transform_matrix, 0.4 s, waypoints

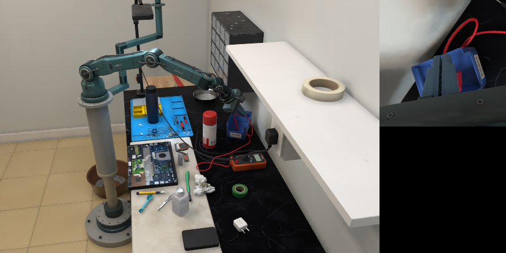R 687 307 152, 34 52 -78, 15 -85 -50, 1. Camera 1359 -1024 994, -51 68 -53, 81 59 -1
matrix: 0.928 0.147 0.341 0.687 -0.055 -0.853 0.519 0.307 0.367 -0.500 -0.784 0.152; gripper: 0.001

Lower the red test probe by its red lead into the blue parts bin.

matrix: 0.928 0.212 0.305 0.678 0.086 -0.921 0.380 0.296 0.361 -0.327 -0.873 0.108; gripper: 0.000
